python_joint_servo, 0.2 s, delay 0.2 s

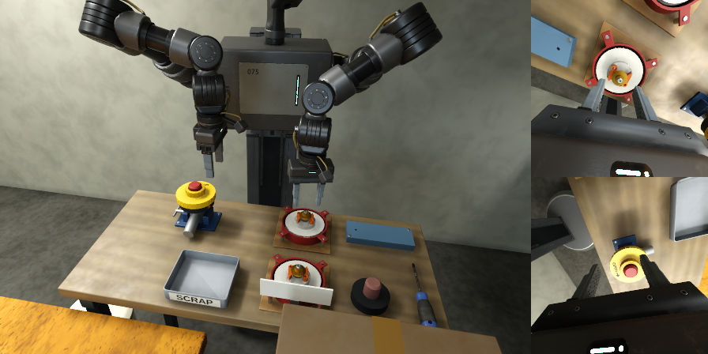R joints 125 23 -108 125 -68 24 -69, 420 -148 1051, 0 0 -100, 99 -16 0, 70. L joints 123 9 -127 115 -49 18 -162, 459 104 973, 0 0 -100, 11 -99 0, 49. Torso joints 712. Base. Camera 1214 10 1552, -83 -2 -56, -4 100 2
right.servo_j([2.181, 0.394, -1.881, 2.180, -1.194, 0.423, -1.207])
right.gripper.move(0.070)
left.servo_j([2.153, 0.165, -2.214, 2.010, -0.859, 0.314, -2.835])
left.gripper.move(0.049)
torso.move(0.712)
base.move(0.000, 0.000, 0.000)

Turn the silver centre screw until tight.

right.servo_j([2.178, 0.393, -1.883, 2.177, -1.193, 0.421, -1.209])
left.servo_j([2.320, 0.237, -2.167, 2.078, -0.884, 0.459, -2.824])
left.gripper.move(0.090)
torso.move(0.713)
